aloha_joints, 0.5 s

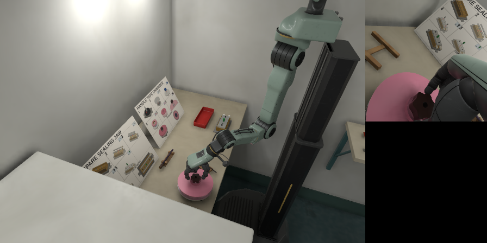R joints -57 -3 116 -21 -82 33, 374 351 98, 0 0 -100, 93 36 1, 35, tips 19 19 148, 20 93 150, 8 52 89, -13 48 79. Torso joints 783. Camera 220 1140 1052, 22 -76 -61, -95 -30 3
[-0.999, -0.060, 2.031, -0.369, -1.429, 0.582, 0.30, 0.019, 0.019, 0.148, 0.020, 0.093, 0.150, 0.008, 0.052, 0.089, -0.013, 0.048, 0.079, 0.783]

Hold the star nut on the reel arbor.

[-1.000, -0.055, 2.083, -0.363, -1.473, 0.569, 0.33, 0.020, 0.015, 0.148, 0.020, 0.097, 0.150, 0.008, 0.053, 0.089, -0.013, 0.048, 0.080, 0.783]
